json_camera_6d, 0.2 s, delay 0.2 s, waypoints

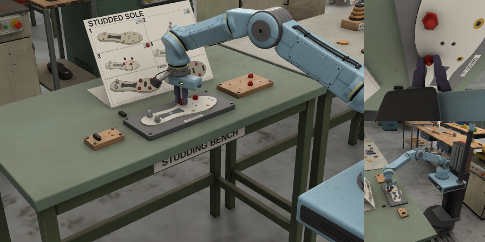R -8 -70 1662, 3 89 45, 80 25 -54, 16. Base. Camera 1608, -3 -89 -45
{"arm": {"position": [-0.008, -0.070, 1.662], "rotation": [0.597, -0.379, 0.707, 0.801, 0.249, -0.544], "gripper": 0.016}, "base": [0.000, 0.000, 0.000]}

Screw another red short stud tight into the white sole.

{"arm": {"position": [-0.002, -0.072, 1.666], "rotation": [0.988, -0.093, 0.120, 0.149, 0.441, -0.885], "gripper": 0.000}, "base": [0.000, 0.000, 0.000]}
